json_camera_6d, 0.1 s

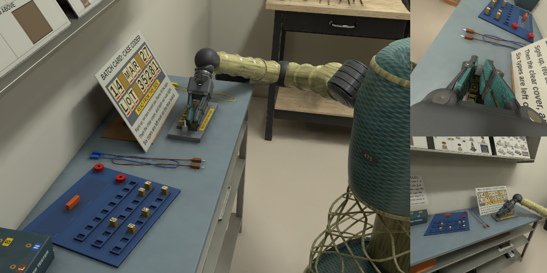R -39 -61 1762, -19 92 -35, -97 -13 20, 15. Base. Camera 939, 1 -85 -52
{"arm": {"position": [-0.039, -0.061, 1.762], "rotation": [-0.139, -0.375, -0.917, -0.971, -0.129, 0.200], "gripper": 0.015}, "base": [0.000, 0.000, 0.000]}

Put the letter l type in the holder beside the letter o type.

{"arm": {"position": [-0.039, -0.061, 1.762], "rotation": [-0.138, -0.377, -0.916, -0.971, -0.129, 0.199], "gripper": 0.008}, "base": [0.000, 0.000, 0.000]}
